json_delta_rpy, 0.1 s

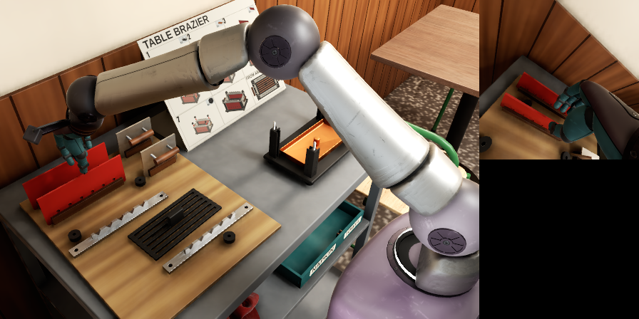R 714 275 123, 0 0 -100, 100 0 0, 26, tips 15 26 124, 21 67 125, 4 68 125, -13 68 122, -28 69 109. Base. Camera -28 526 738, 54 -53 -65, -71 -71 0

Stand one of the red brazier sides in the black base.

{"arm": {"position": {"x": -1.3, "y": 0.9, "z": -6.4}, "rotation": {"roll": 0.0, "pitch": 0.0, "yaw": 0.3}, "grip": 0.25, "thumb": {"thumb_x": 0.6, "thumb_y": 4.4, "thumb_z": -0.5}, "index": {"index_x": 0.2, "index_y": -1.9, "index_z": 0.0}, "ring": {"ring_x": 0.0, "ring_y": -1.9, "ring_z": 0.0}, "little": {"little_x": 0.0, "little_y": -1.1, "little_z": 0.0}}}
